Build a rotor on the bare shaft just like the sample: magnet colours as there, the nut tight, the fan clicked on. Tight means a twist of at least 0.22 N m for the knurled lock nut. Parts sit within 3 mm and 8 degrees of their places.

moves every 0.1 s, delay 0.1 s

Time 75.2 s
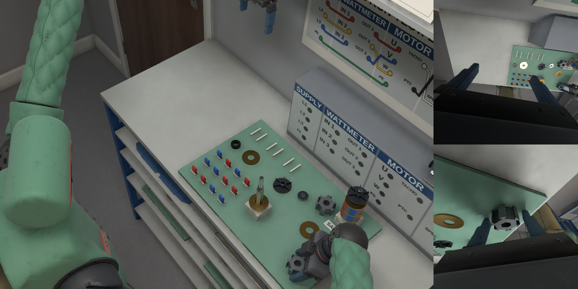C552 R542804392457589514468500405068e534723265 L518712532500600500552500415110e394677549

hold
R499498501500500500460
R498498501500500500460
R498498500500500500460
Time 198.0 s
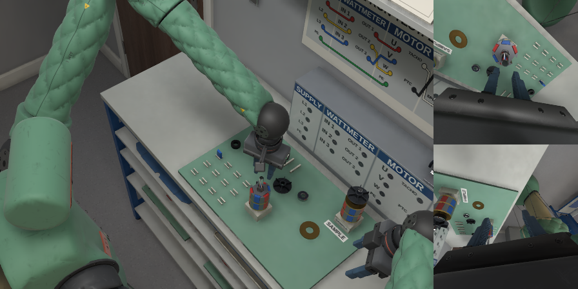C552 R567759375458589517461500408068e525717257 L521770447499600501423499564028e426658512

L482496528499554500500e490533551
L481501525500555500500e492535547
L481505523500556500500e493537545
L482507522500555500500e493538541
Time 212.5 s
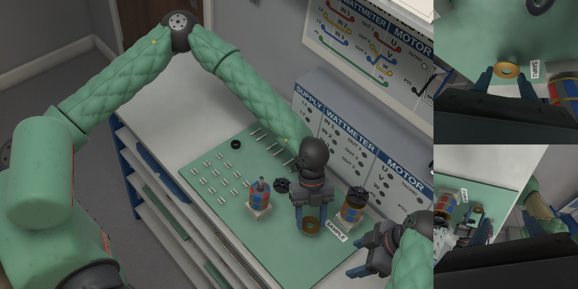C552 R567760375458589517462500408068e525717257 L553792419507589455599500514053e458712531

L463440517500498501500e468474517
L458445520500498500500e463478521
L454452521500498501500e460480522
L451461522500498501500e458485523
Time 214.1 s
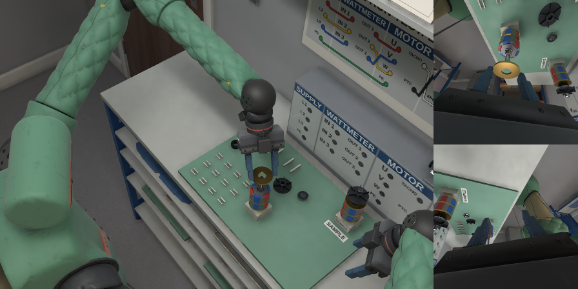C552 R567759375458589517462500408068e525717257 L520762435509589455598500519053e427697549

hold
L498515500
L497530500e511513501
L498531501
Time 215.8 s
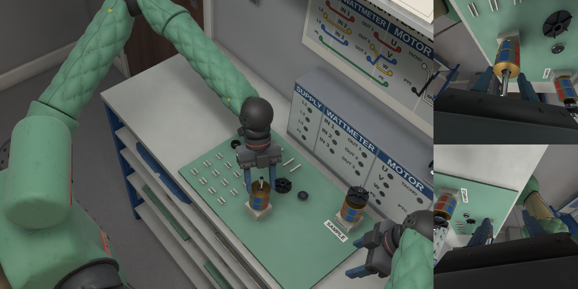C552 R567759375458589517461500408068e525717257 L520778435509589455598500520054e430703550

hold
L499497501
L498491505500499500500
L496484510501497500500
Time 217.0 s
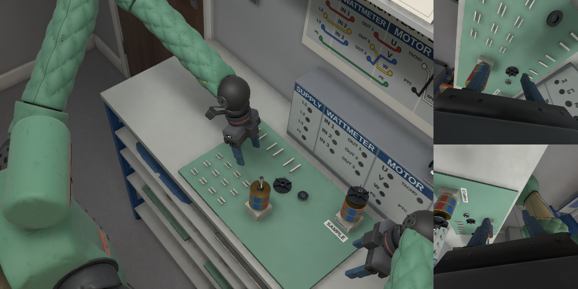C552 R567759375458589517461500408068e525717257 L512778469521597489543501590068e406675543

L487523550504452512500e505520514
L486528550501453512500e507538527
L487532547500457511500e506545530
L488532539499464510500e506545528
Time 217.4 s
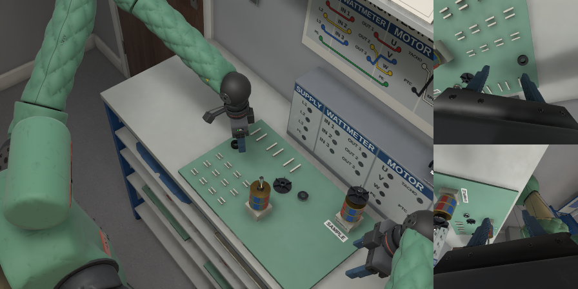C552 R567759376458589517462500408068e525717257 L507790490507600500476501597068e405687553

L493528524499477506500e508539521
L496522511499487503500e509527512
L497512503500494501500e509514504
L498503501
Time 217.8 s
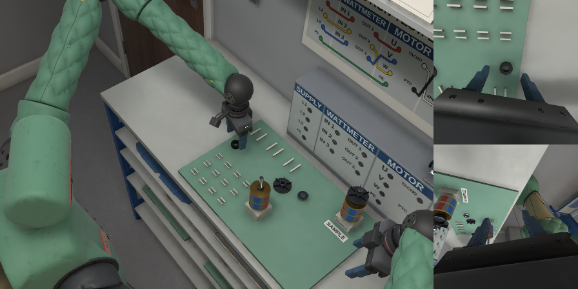C552 R567759375458589517461500408068e525717257 L506799496500600500455500589068e405697558

hold
hold
L498507501500500500476
L499513500
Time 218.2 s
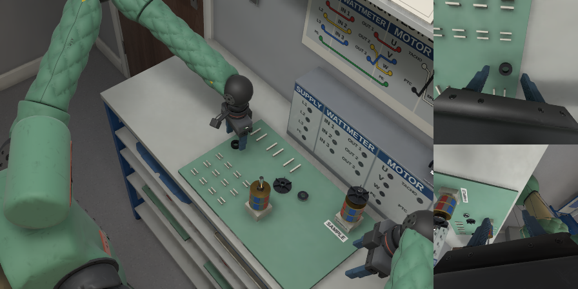C552 R567759375458589517462500408068e525717257 L506800496500600500454500589068e406698559

L499514499
L499509500
L498506500
L498503500
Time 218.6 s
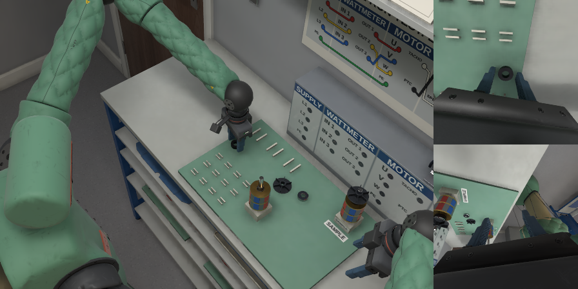C552 R567759375458589517461500408068e525717257 L506805496500600500454500589044e407700559

hold
L499499500
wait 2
L499499500500500500460
L499499500500500500460
L499499500500500500460
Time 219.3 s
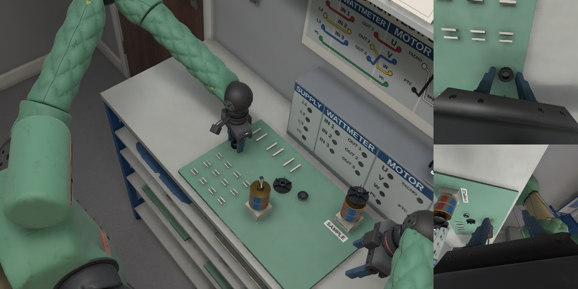C552 R567759375458589517461500408068e525717257 L506806496500600500454500589044e408700559

L498498500500500500460
hold
hold
L499497501
L499489500
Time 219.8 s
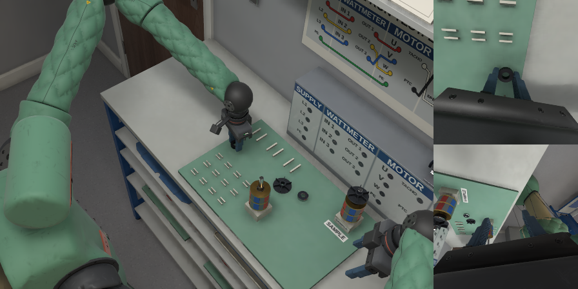C552 R567759375458589517461500408068e525717257 L506806496500600500454500589030e408700559

L499478497500499500500e501492496
L501465487500496500500e504484490
L503456476500492500500e508478484
L505452464500489500500e514473478
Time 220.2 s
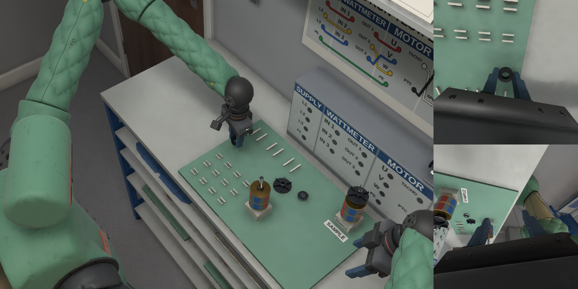C552 R567759375458589517461500408068e525717257 L506796493500600500450500587030e407693556

L507451456500487500500e519470473
L508453451500486500500e522469469
L508456450499485500500e523471467
L509458448499484500500e524471464
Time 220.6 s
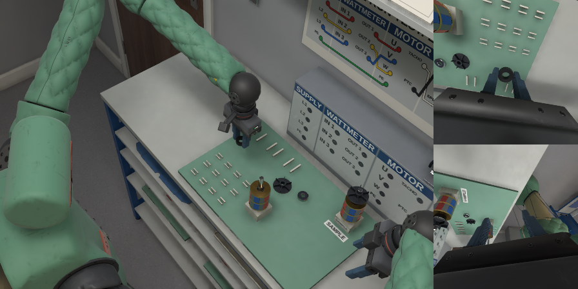C552 R567759375458589517461500408068e525717257 L509778477500600501437499577030e411682547

L509461447500484500500e525472462
L509464444500484500500e527473458
L510467442500486500500e528475456
L511475446500488499500e528481458
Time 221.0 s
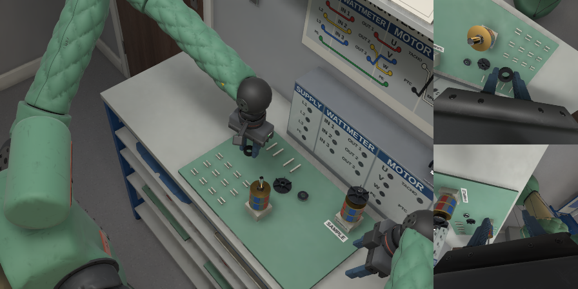C552 R567759375458589517462500408068e525717257 L513761451500600500419499558030e421666525

L511484454499491499500e527488465
L509496472499494500500
L505506488499497500500
L502508498
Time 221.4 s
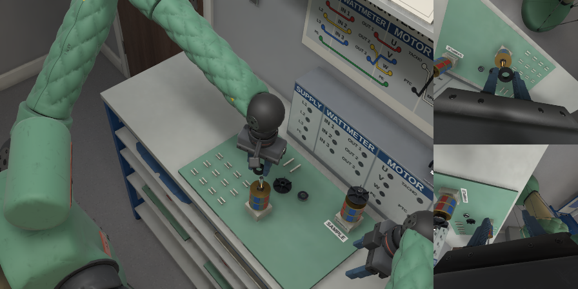C552 R567759375458589517462500408068e525717257 L518756435500600501413500549030e427661515

L500504500
L498501500
L498501499
hold
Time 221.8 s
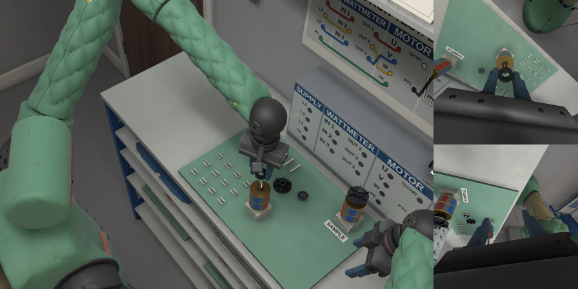C552 R567759375458589517461500408068e525717257 L518759434500600500412500548030e429662515

L499500501
hold
L498499501
hold
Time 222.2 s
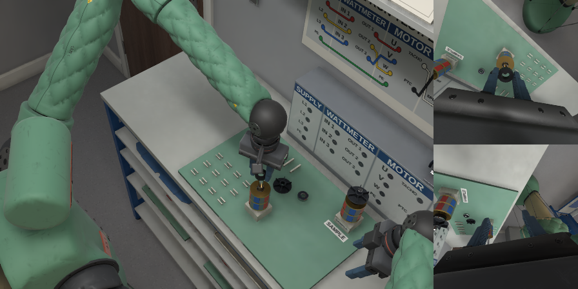C552 R567759375458589517461500408068e525717257 L519759434500600500412500548030e429662515

hold
hold
hold
L500502504501500500500
L502506507
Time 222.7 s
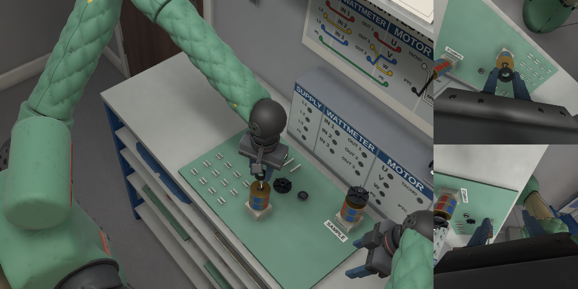C552 R567759375458589517461500408068e525717257 L518759434500600500412500548030e429662515

L502509507
L501510505
L499517503
L498523501
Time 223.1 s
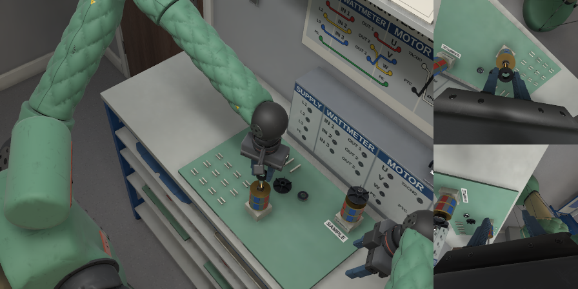C552 R567759375458589517461500408068e525717257 L520764436500600501412500548030e431664516

L498522500
L499515500
L499509501
L498505500
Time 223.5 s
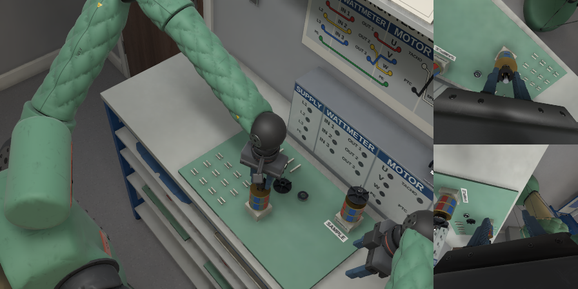C552 R567759375458589517461500408068e525717257 L520773436500600501412499548030e435667516

L498504500
L498504500
L499502500
hold
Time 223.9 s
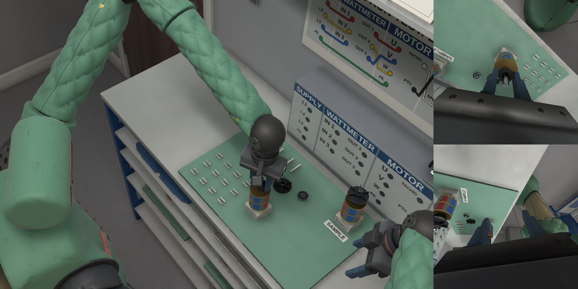C552 R567759375458589517461500408068e525717257 L520775436500600501412500548030e435667516

hold
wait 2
L498499501500502500500
L498499501500515500500
L499500500500529500500
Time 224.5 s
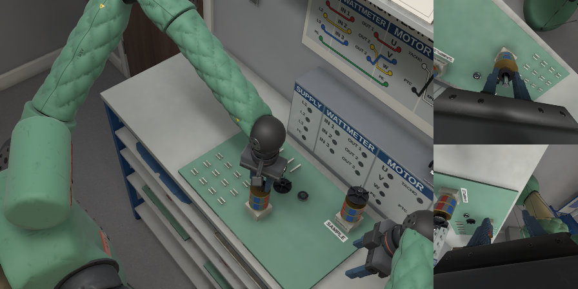C552 R567759375458589517461500408068e525717257 L520775436500600501414499551030e436668516

L499500501500537500500
L499501501500538500500
L498500500500538500500
L498500499500538500500
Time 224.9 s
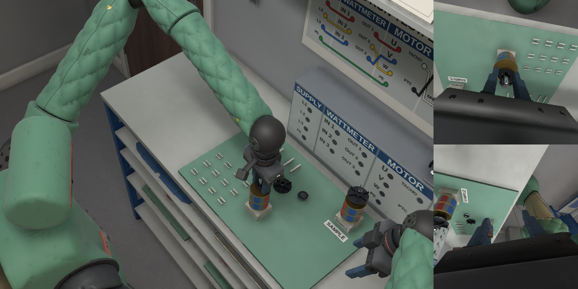C552 R567759375458589517461500408068e525717257 L520776437500600501452499588030e438676523

L498500500500538500500
L498501500500538500500
L499500501500538500500
L499500500500538500500
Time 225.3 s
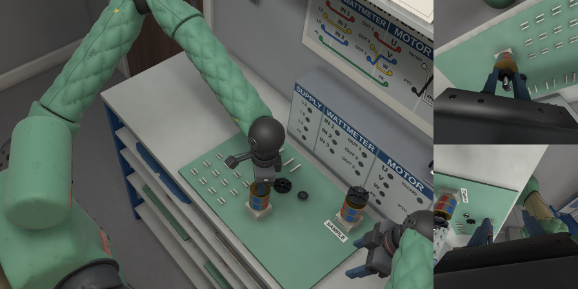C552 R567759375458589517461500408068e525717257 L520776436500600501513499599030e442688531

L499500500500537500500
L499500500500538500500
L498500500500539500500
L498499500500539500500
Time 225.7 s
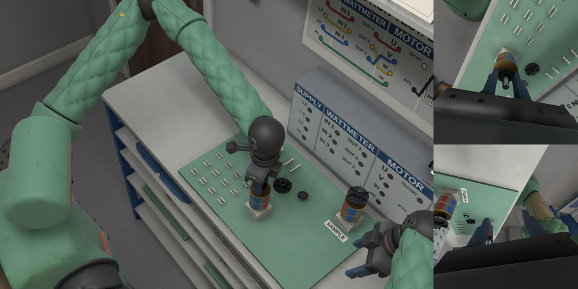C552 R567759375458589517461500408068e525717257 L520776436500600501557499582030e444695534

L498499500501539501500
L499500500501538501500
L499500500500538500500
L498499500500538500500
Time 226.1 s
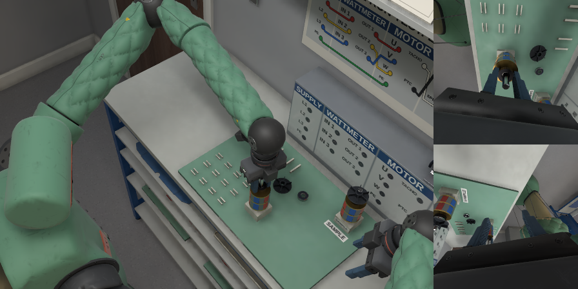C552 R567759375458589517461500408068e525717257 L520776436500600501592499539030e447703537

L498499500500539500500
L499500500500539501500
L499500500500539501500
L498500500500538500500
